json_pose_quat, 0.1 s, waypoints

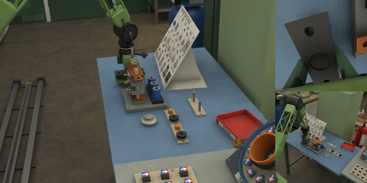R 762 192 18, 0 0 -100, 0 -100 0, 52. Base. Camera 592 -1401 793, 11 88 -46, 99 -16 -5
{"arm": {"position": [0.762, 0.192, 0.018], "rotation": [0.000, 1.000, 0.001, -0.002], "gripper": 0.052}, "base": [0.000, 0.000, 0.000]}

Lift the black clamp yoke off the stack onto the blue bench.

{"arm": {"position": [0.761, 0.191, 0.009], "rotation": [0.000, 1.000, 0.002, 0.000], "gripper": 0.042}, "base": [0.000, -0.001, 0.000]}
